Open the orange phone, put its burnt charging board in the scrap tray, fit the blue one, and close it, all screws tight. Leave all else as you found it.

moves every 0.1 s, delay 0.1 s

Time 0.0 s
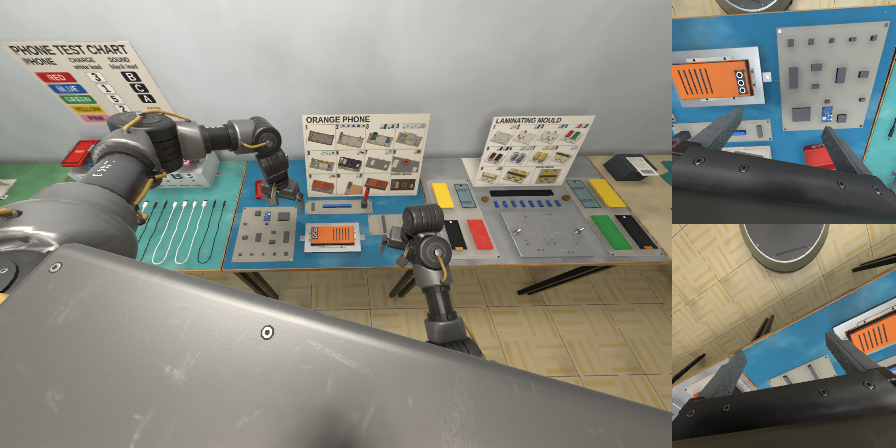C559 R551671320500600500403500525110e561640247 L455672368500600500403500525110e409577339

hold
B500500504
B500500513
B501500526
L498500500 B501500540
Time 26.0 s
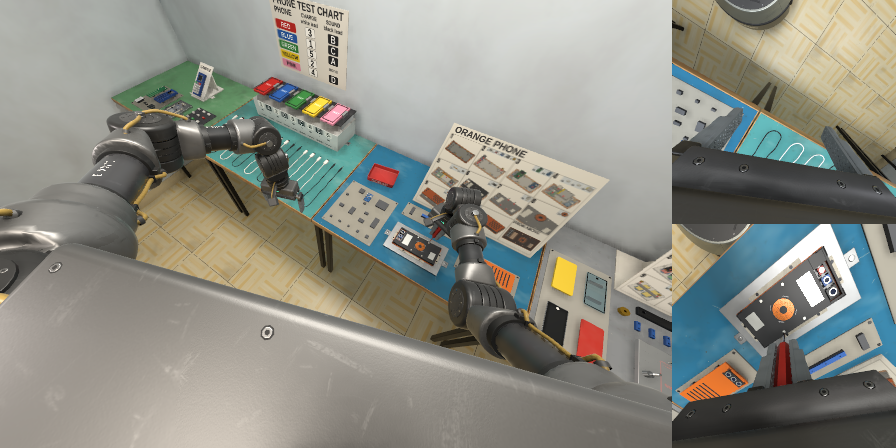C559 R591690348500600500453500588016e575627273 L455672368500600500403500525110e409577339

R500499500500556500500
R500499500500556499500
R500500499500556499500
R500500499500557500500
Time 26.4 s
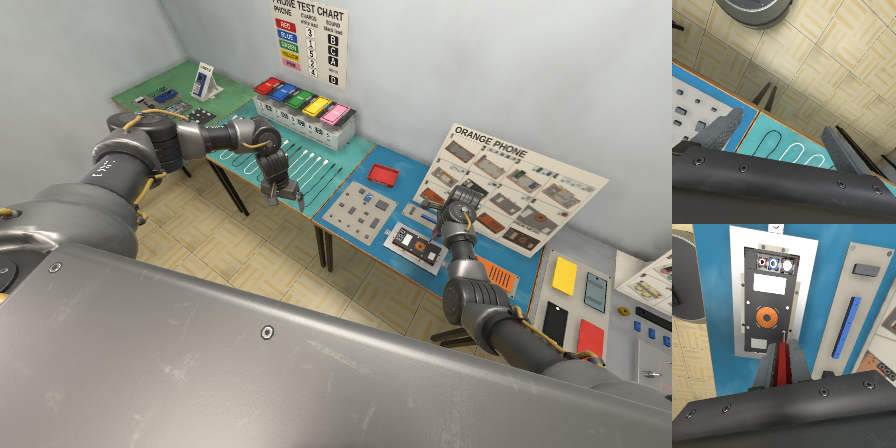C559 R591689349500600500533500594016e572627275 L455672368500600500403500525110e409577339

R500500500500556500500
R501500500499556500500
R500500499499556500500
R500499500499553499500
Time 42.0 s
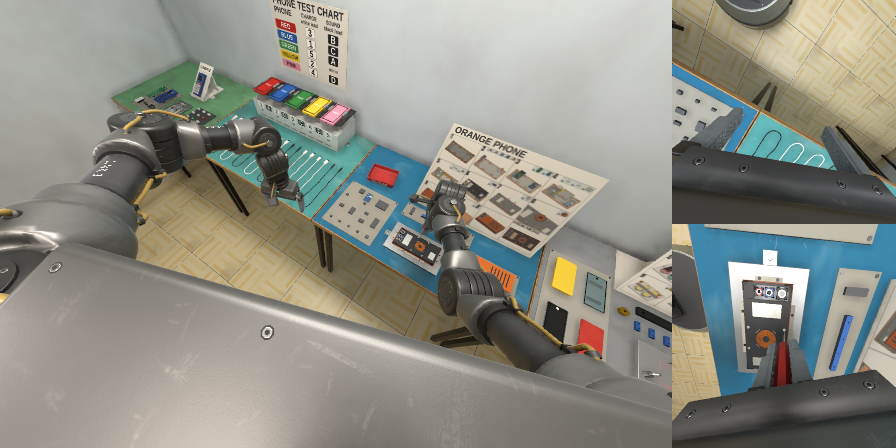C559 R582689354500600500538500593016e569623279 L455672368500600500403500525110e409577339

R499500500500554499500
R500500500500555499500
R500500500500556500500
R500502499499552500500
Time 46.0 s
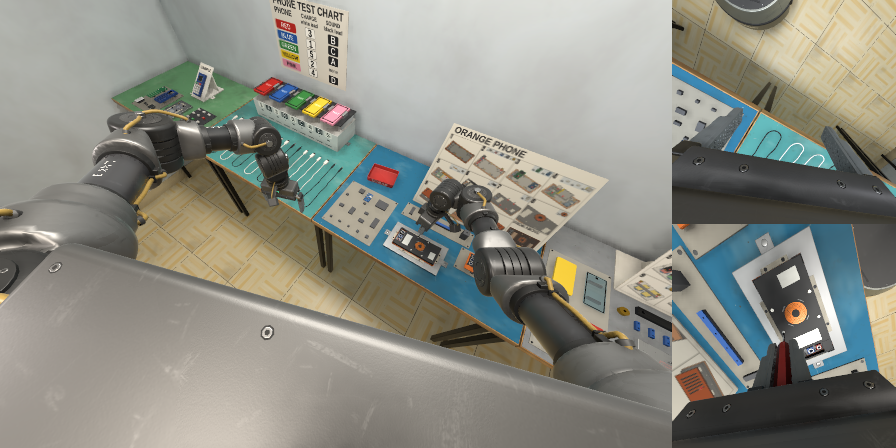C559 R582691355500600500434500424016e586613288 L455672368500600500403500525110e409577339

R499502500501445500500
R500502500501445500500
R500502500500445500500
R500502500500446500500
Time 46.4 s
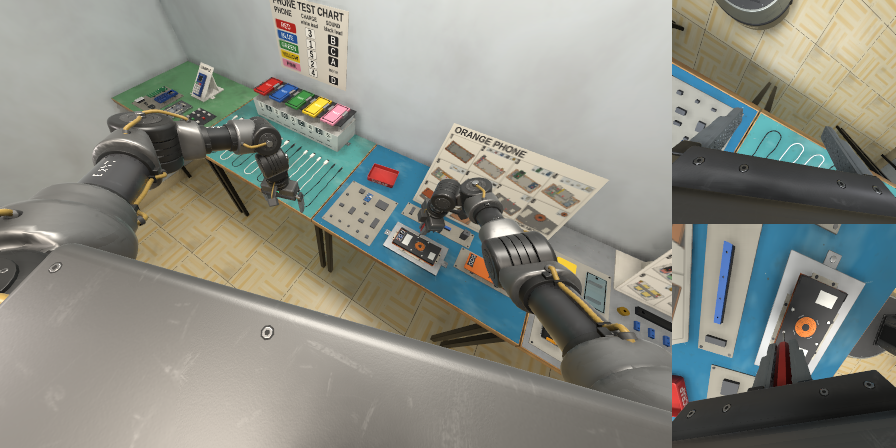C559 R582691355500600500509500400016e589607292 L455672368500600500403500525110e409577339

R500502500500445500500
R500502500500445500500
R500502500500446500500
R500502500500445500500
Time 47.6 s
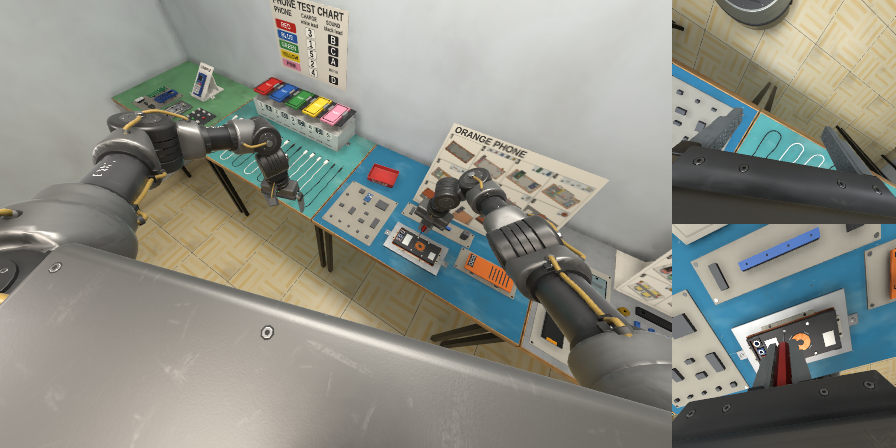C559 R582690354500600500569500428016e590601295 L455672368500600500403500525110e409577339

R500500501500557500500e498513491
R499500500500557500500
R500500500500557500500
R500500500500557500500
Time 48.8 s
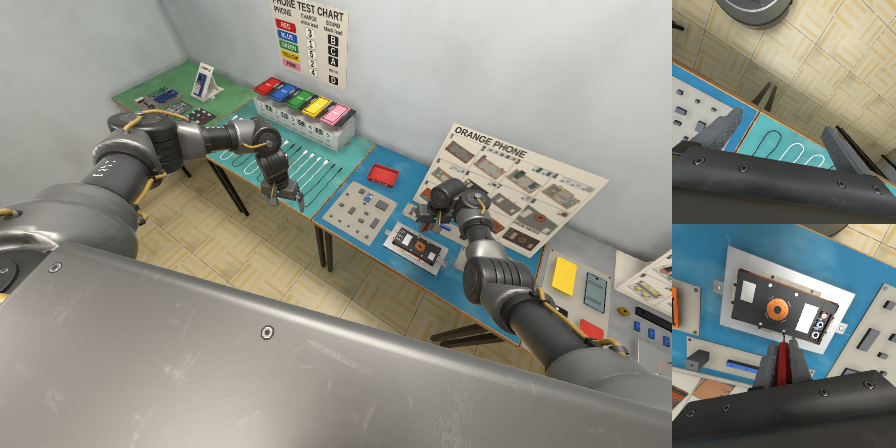C559 R582690355500600500401500515016e582618283 L455672368500600500403500525110e409577339

R500500499500557500500
R500500500500556500500
R501500500500555499500
R500500500500556499500
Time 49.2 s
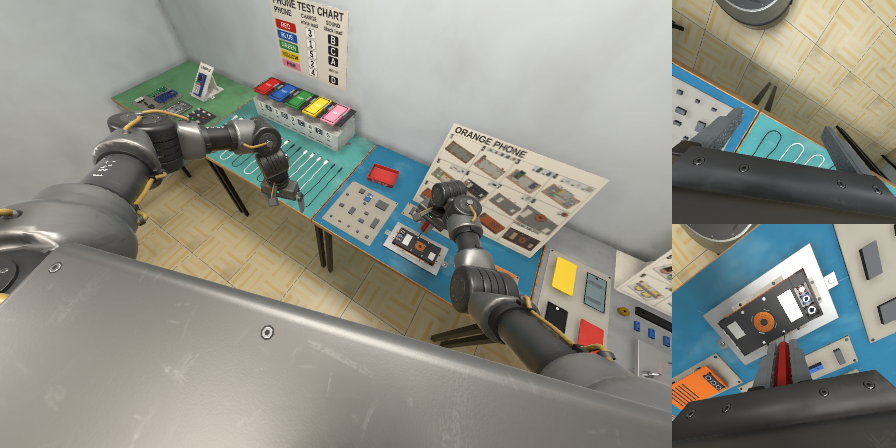C559 R582690355499600500445500584016e576622279 L455672368500600500403500525110e409577339

R500500499500556499500
R500500499500556499500
R500500499500555500500
R500500500500556500500
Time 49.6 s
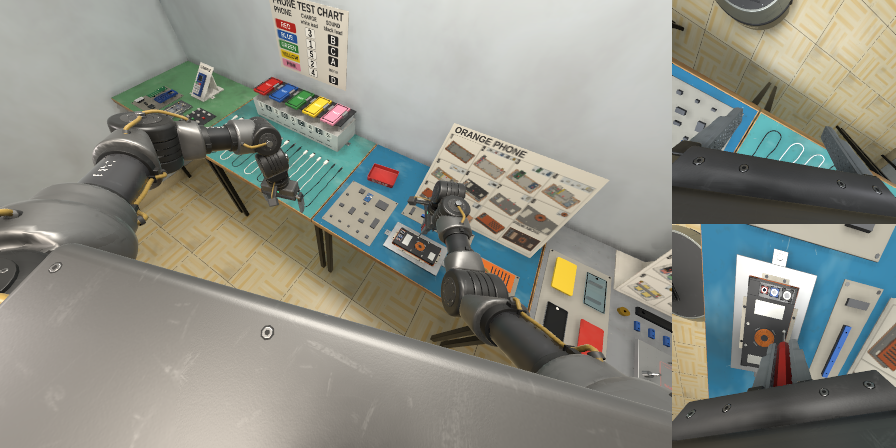C559 R582690355500600500524500597016e571624278 L455672368500600500403500525110e409577339

R500500500500556499500
R499499500500556499500e492496506
R500500499500556499500
R500500499500556500500
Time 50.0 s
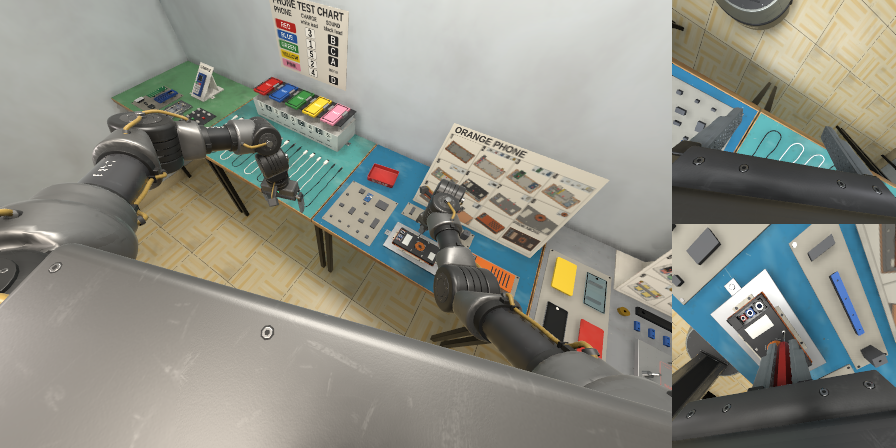C559 R582690354500600500588500548016e567622280 L455672368500600500403500525110e409577339

R499500500500554500500
R500501500499539500500
R500503500499523499500
R500504500500510499500
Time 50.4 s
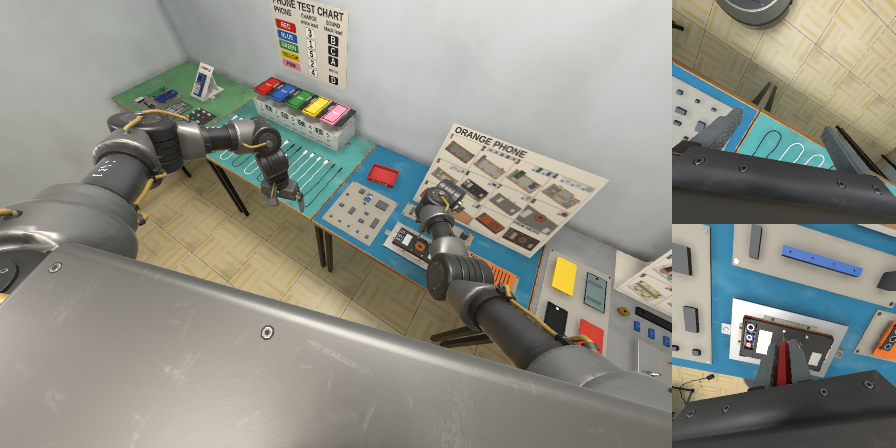C559 R582690354500600500599500484016e563618285 L455672368500600500403500525110e409577339

R499504499
hold
R500502500
hold
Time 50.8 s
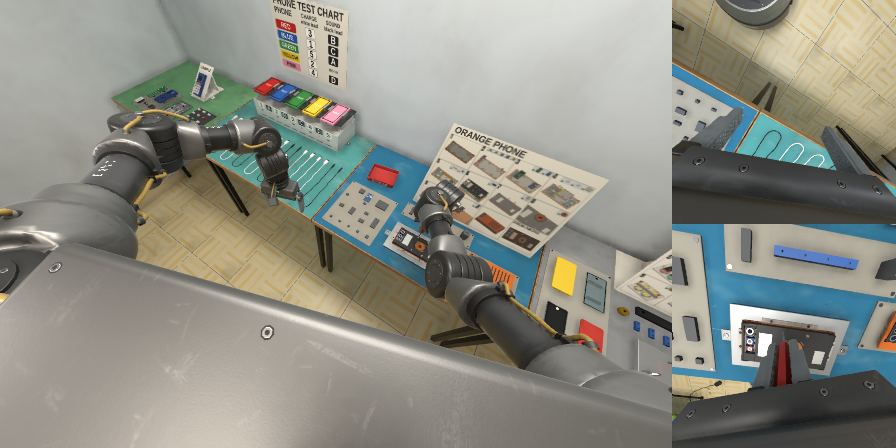C559 R582691355500600501598500478016e562617286 L455672368500600500403500525110e409577339

hold
hold
R501502500500477501500
R501502500500455501500e510513487
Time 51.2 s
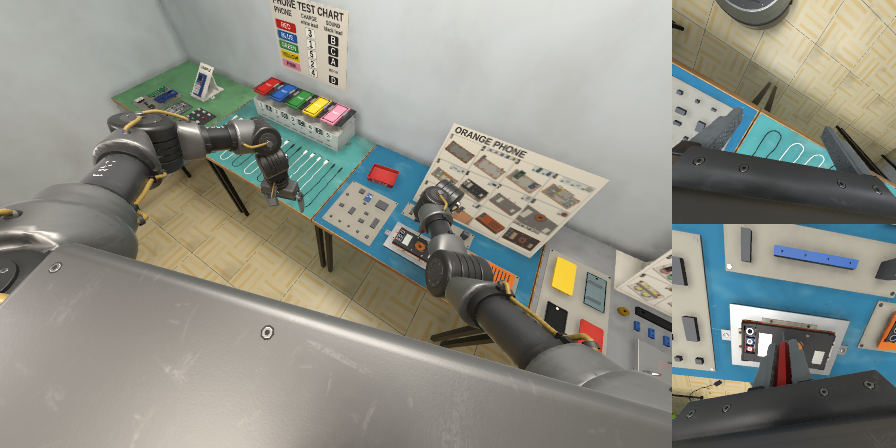C559 R582691355500600500598500481016e562617286 L455672368500600500403500525110e409577339

R501502500500445500500
R501502500501444499500
R500502500500444500500
R500502500500443500500
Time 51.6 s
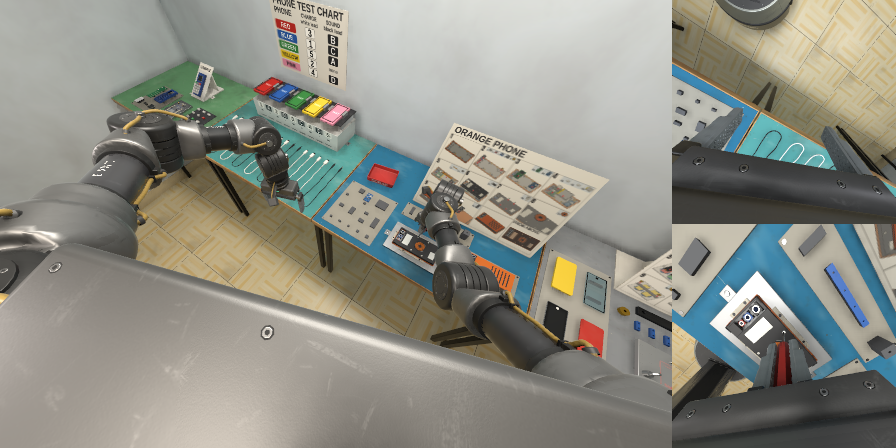C559 R582691355500600500583500555016e566622282 L455671368500600500403500526110e409577339

R500502501500444500500
R500502500500444500500
R500502500501444500500
R500502500501444500500
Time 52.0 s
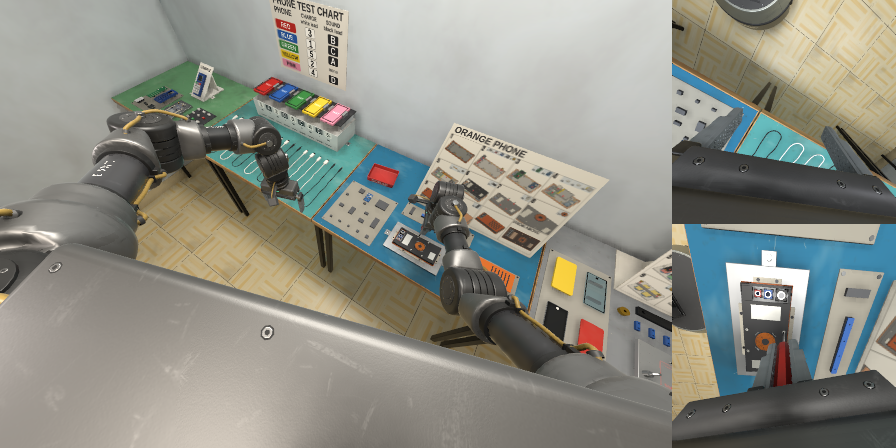C559 R582691355500600500518500598016e571623279 L455671368500600500403500525110e409577339

R500502501500444500500
R500502501500444500500e514494504
R499502500500444500500
R499502500500444500500
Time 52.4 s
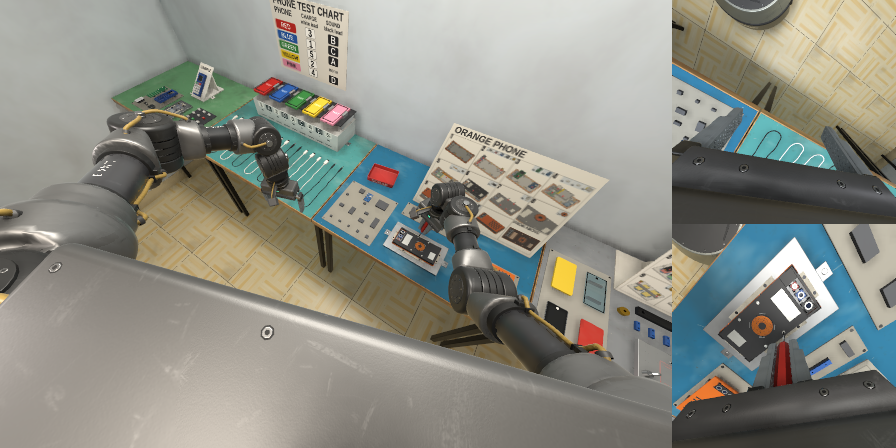C559 R582691355500600500443500582016e575623280 L455672368500600500403500525110e409577339

R499502500500443499500
R499502500500444500500
R499502500500444500500
R499502500500443500500
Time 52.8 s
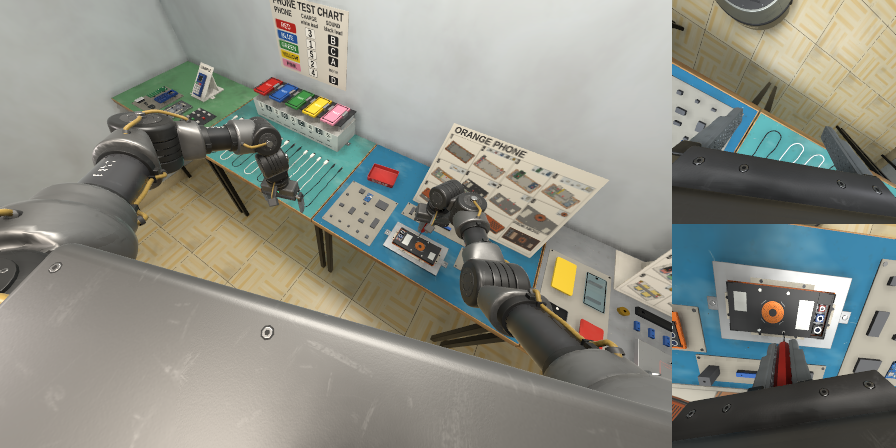C559 R582691355500600500401500516016e580619283 L455672368500600500403500525110e409577339

R499502500500444500500
R499502500500445501500
R500502499500445501500
R500502499500445500500
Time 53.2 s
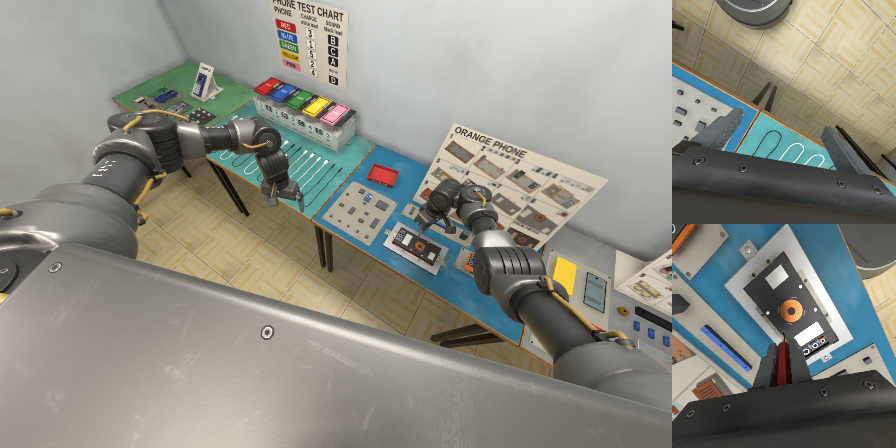C559 R582691355500600500420500440016e585613288 L455672368500600500403500525110e409577339

R499502500500444500500
R500502500500444500500
R500502499501444500500
R500502500501445500500
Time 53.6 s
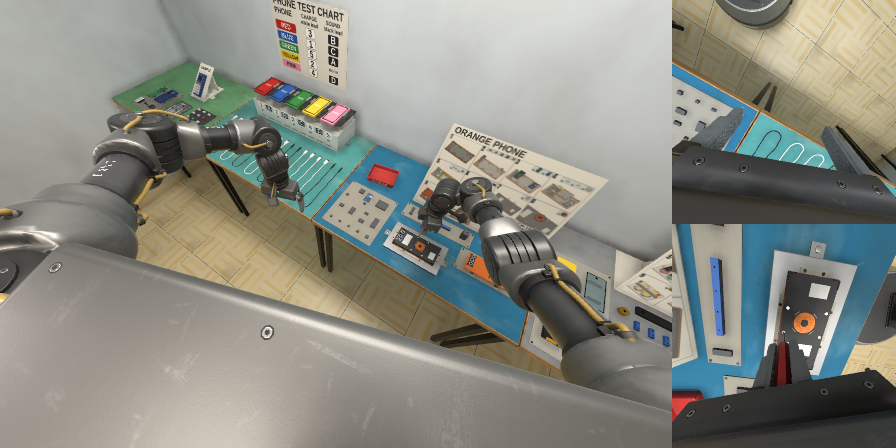C559 R582691355500600500489500401016e588606292 L455672368500600500403500525110e409577339

R500502500500445500500
R500502500500446500500
R500502500500445500500
R500502500500445500500
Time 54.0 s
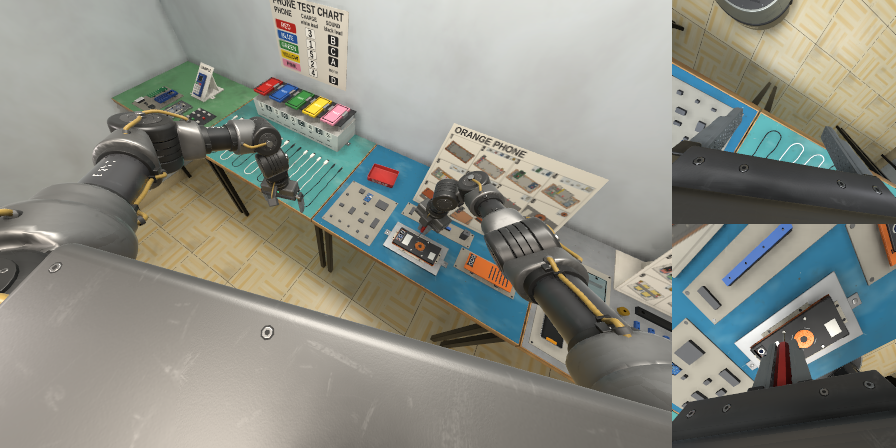C559 R582691355500600500563500422016e589602295 L455672368500600500403500525110e409577339

R500502500500445500500
R500501500500450500500
R500498500500472500500
R500495500500499500500
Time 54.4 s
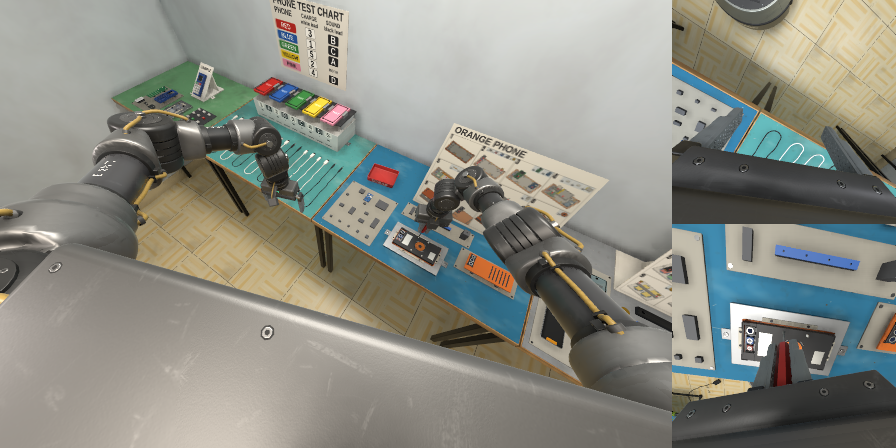C559 R582691354500600500599500485016e588598298 L455672368500600500403500525110e409577339

R499495500500527500500
R500497500500547500500
R499499500500556500500
R499499500500557500500
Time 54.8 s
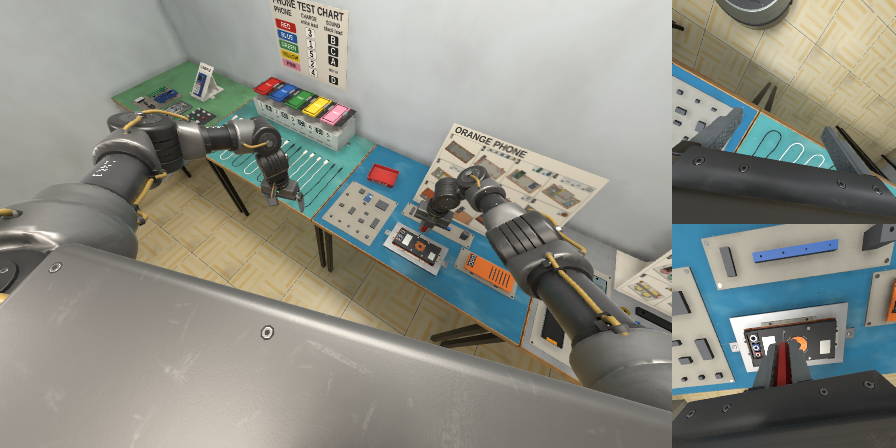C559 R582690354500600500582500443016e589599296 L455672368500600500403500525110e409577339

R500500500500556500500
R501500500500557500500
R500500501500556500500e499513491
R500500500500556500500
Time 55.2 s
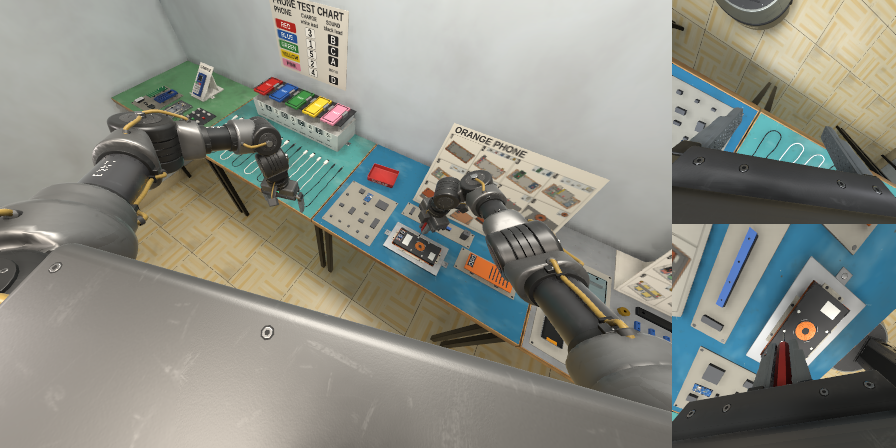C559 R582689355500600500514500401016e590603294 L455672368500600500403500525110e409577339

R500500500500557500500
R500500500500557500500
R500501500500557500500
R500500500500557500500
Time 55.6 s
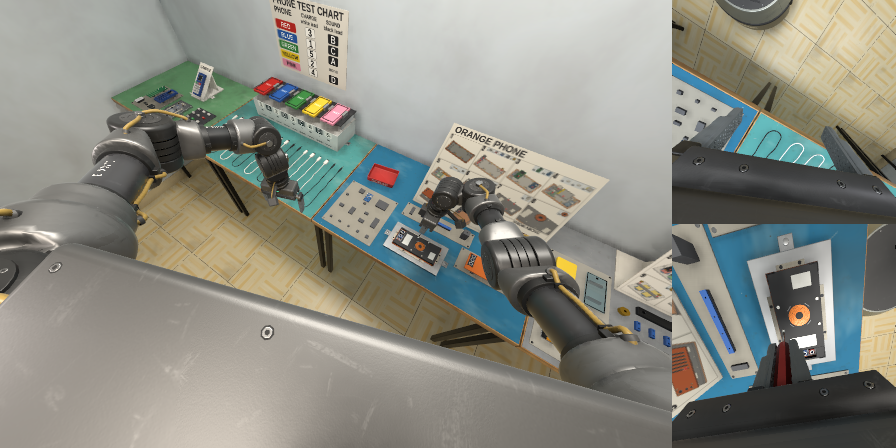C559 R582689355500600500437500423016e588608290 L455672368500600500403500525110e409577339

R500500500500557500500
R501500500500556500500
R500500500500556500500
R500500500500557499500
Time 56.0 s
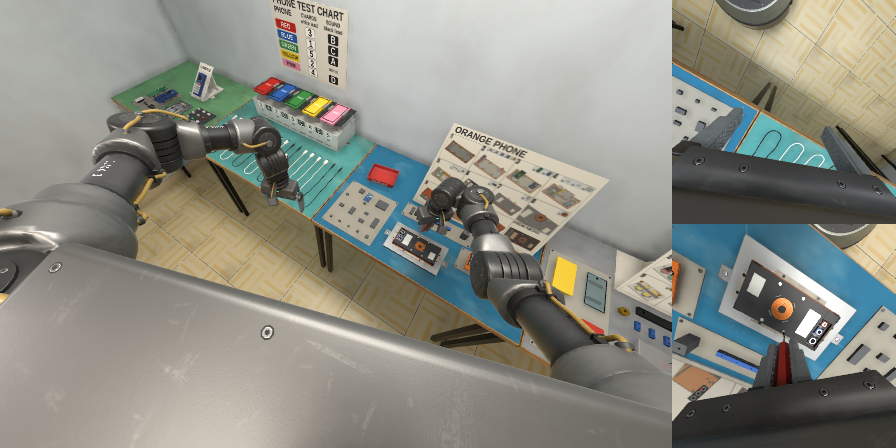C559 R582689355499600500400499495016e585615286 L455672368500600500403500525110e409577339

R500500500500557499500
R500500500500556500500
R501500500500555500500
R500500500500555499500
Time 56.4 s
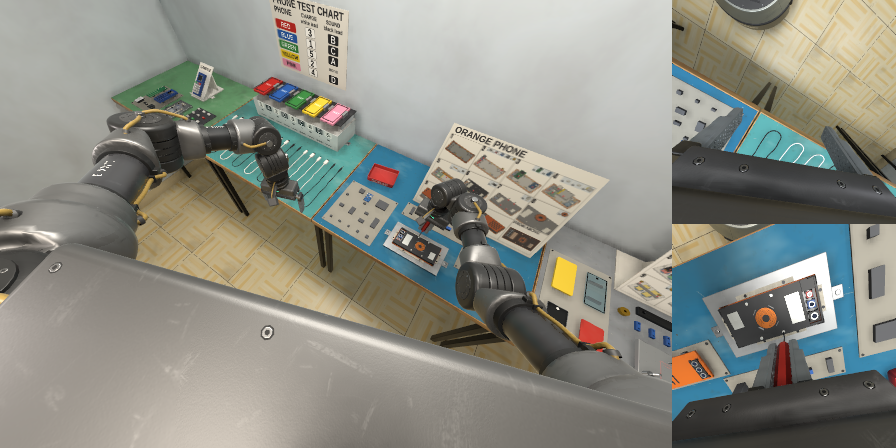C559 R582689355499600500429500570016e579621281 L455672368500600500403500525110e409577339

R500500499500556499500
R500500499501556499500
R500500499500556499500
R500500499500556500500
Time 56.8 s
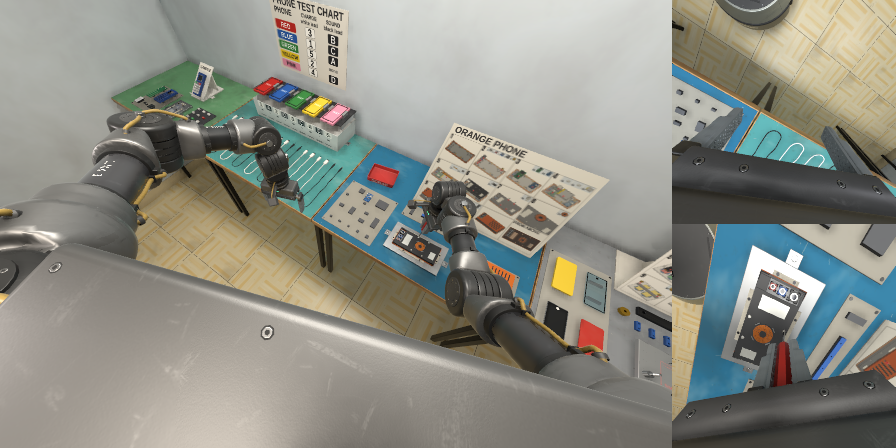C559 R582689354500600500504500600016e573624278 L455672368500600500403500525110e409577339

R500499500500556500500
R500500500500556499500
R500500500500556499500
R500500500500557500500
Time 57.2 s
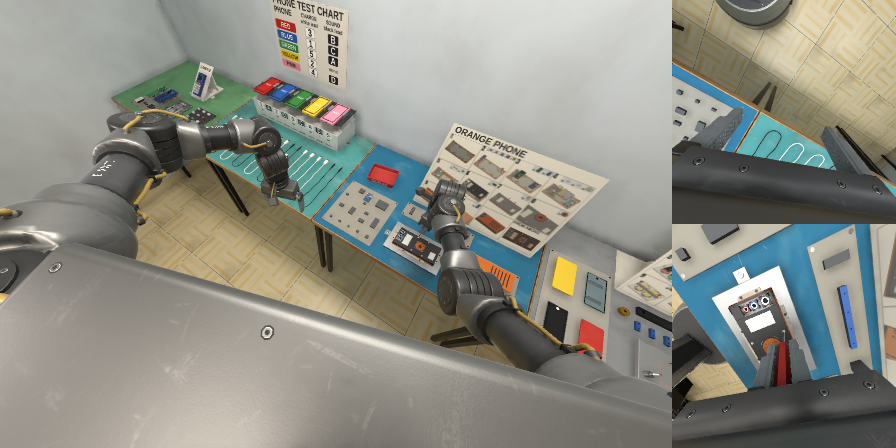C559 R582689355500600500576500565016e569623279 L455672368500600500403500525110e409577339

R500500500500556500500e492493508
R499500499499554499500
R500501499499539499500
R500503500500522500500
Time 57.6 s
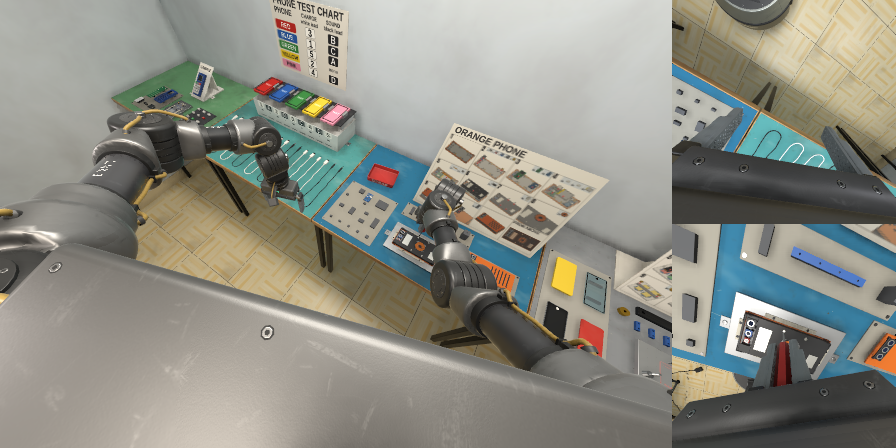C559 R582690354500600500600500492016e565621282 L455672368500600500403500525110e409577339

R500504500500509500500
R500504500500503500500
hold
hold
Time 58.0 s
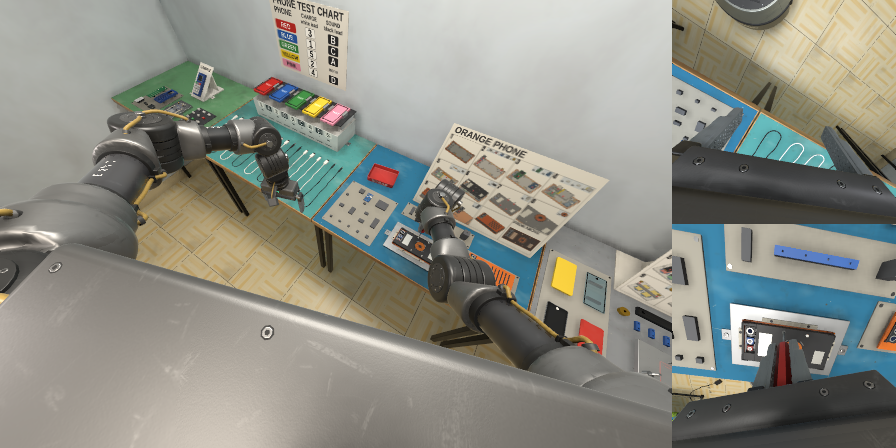C559 R582691355500600500598500478016e564619285 L455672368500600500403500525110e409577339

hold
hold
hold
R500502500500477500500
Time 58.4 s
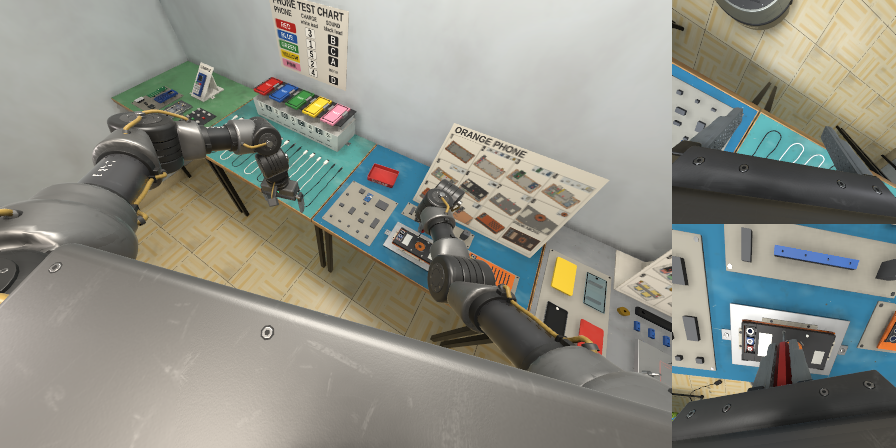C559 R582691355500600500598500478016e564619285 L455672368500600500403500525110e409577339

R500502500500455500500
R501502500500445500500
R501502500500444500500
R500502500501443500500
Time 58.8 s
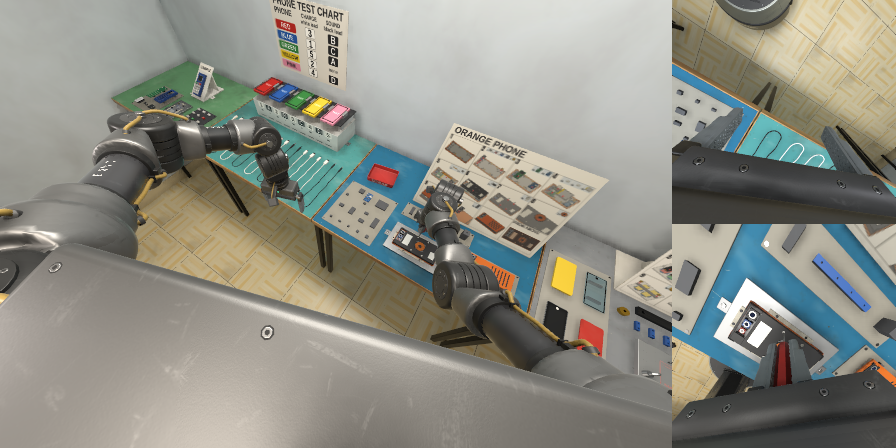C559 R582691355500600500593500538016e566621282 L455672368500600500403500525110e409577339

R500502500501443500500
R500502500500443500500
R500502501500443500500
R500502501500444500500e514500499
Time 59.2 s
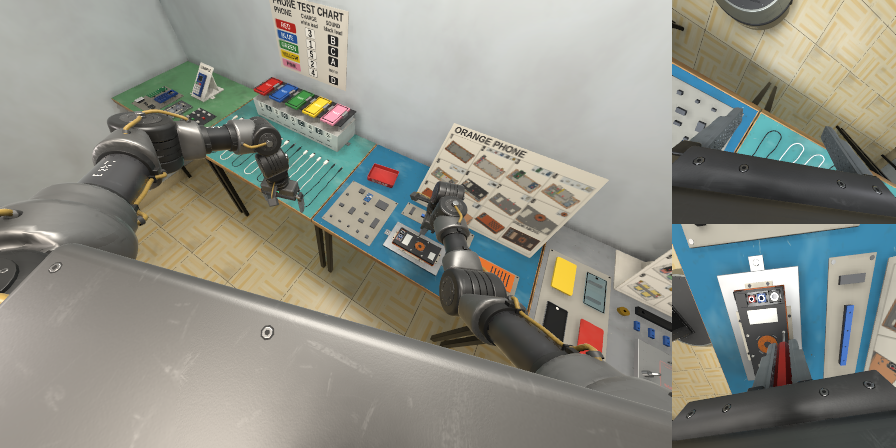C559 R582691355500600500536500593016e570623279 L455672368500600500403500525110e409577339

R500502501500444500500
R499502500501443500500
R499502500501444500500
R499502500500443500500
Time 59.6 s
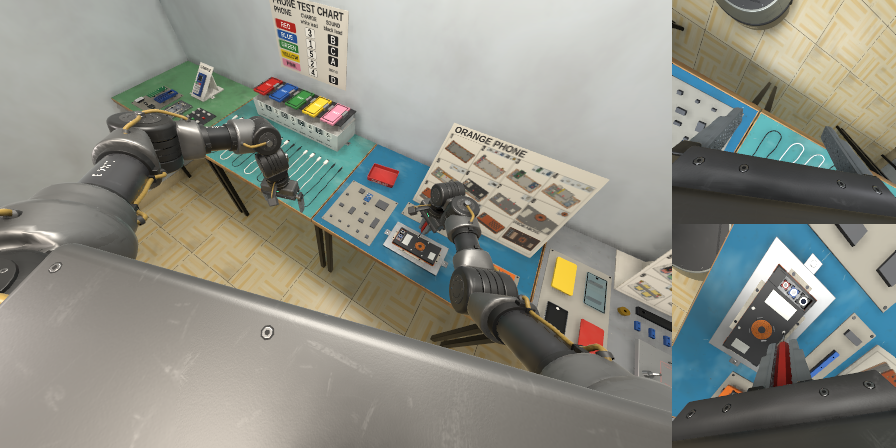C559 R582691355500600500458500591016e575623279 L455671368500600500403500526110e409577339

R499502501500443500500
R499502500500444500500
R499502500500443500500e516485511
R499502500500443500500
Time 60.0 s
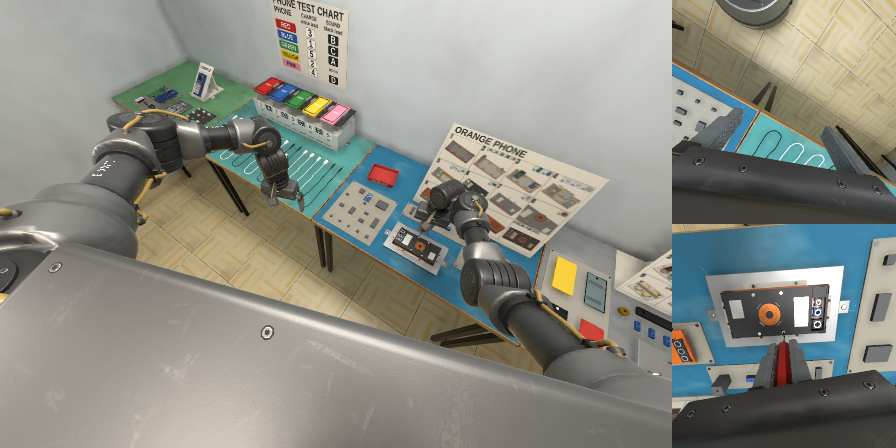C559 R582691355500600500405500532016e581619283 L455671368500600500403500525110e409577339

R499502500500444500500
R499502500500444500500
R499502500500444501500
R499502500500444501500
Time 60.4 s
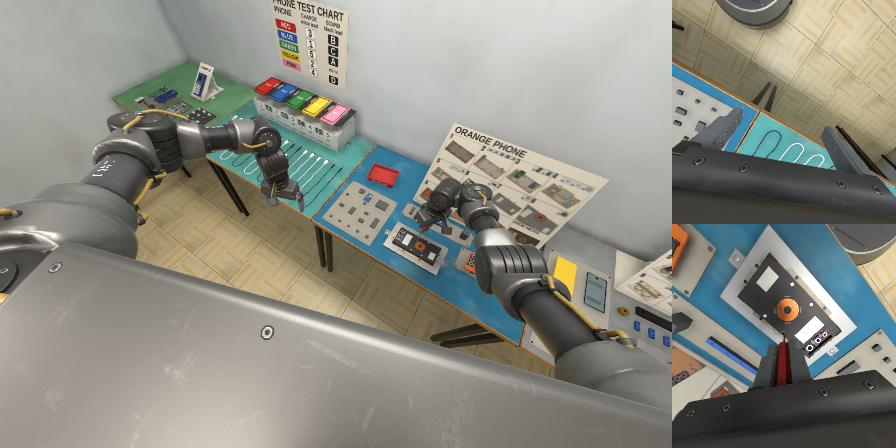C559 R582691355500600500411500454016e586612288 L455672368500600500403500525110e409577339

R499502499501444500500
R499502499501445500500
R499502500500445500500
R500502500500445500500
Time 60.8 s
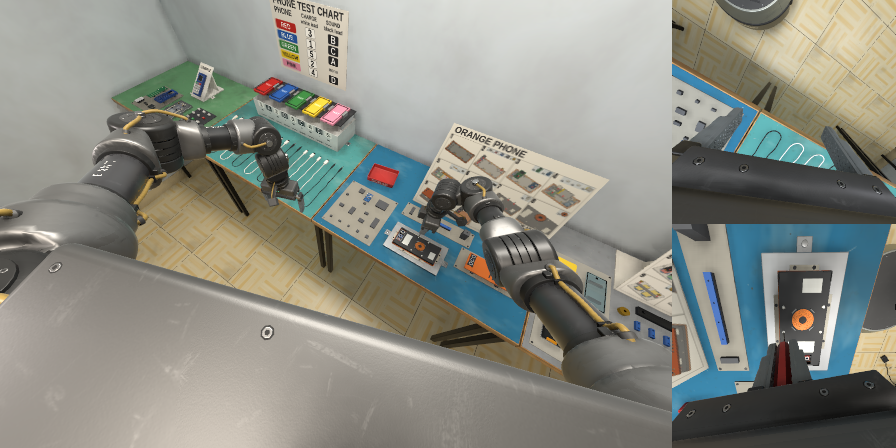C559 R582691355500600500473500404016e589606292 L455671368500600500403500525110e409577339

R500502500500444500500
R500502500500444500500
R500502500500444500500
R500502500500445500500
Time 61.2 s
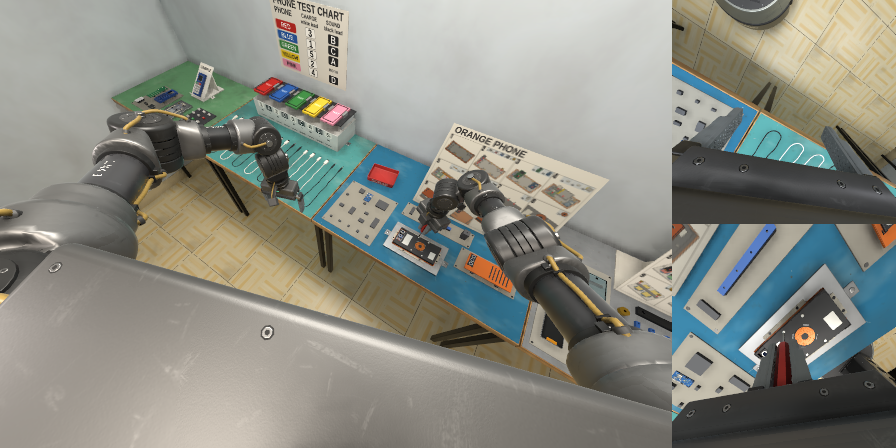C559 R582691355500600500551500414016e589601296 L455672368500600500403500525110e409577339

R500502500500446500500
R500502500500456500500
R500502500500466500500
R500502500500475500500
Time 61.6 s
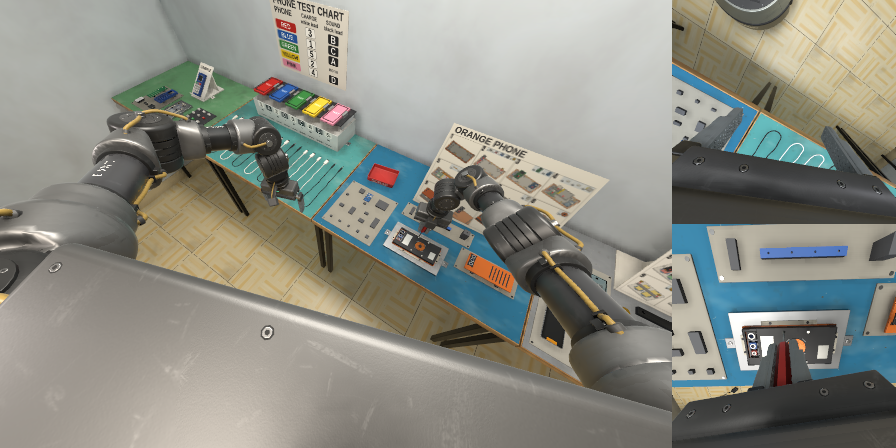C559 R582691355500600500594500467016e588598298 L455672368500600500403500525110e409577339

R500502500500480500500
R499502500500484500500
R499502500500485500500
R500502500500486501500
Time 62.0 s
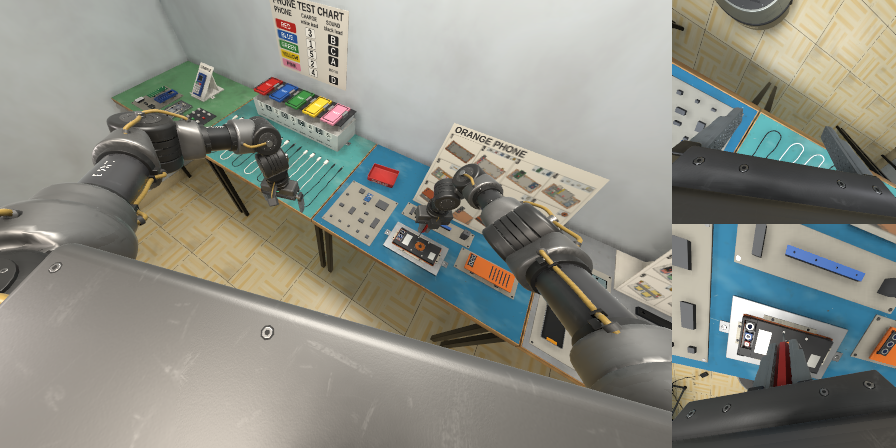C559 R582691355501600500600499495016e588597299 L455672368500600500403500525110e409577339

R500502500500487501500
R499502500500492500500
hold
hold
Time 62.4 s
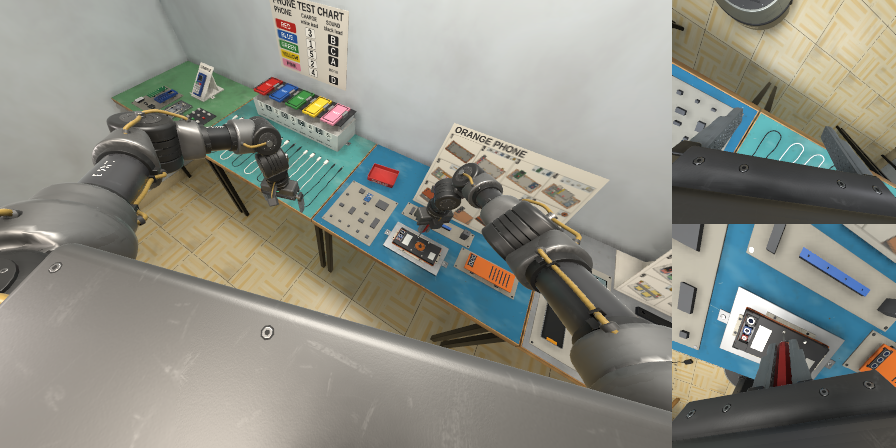C559 R582691355500600500599500510016e587596299 L455672368500600500403500525110e409577339

R500498500501503500500
R500495500501509500500
R500495500500527501500
R500498499500544501500
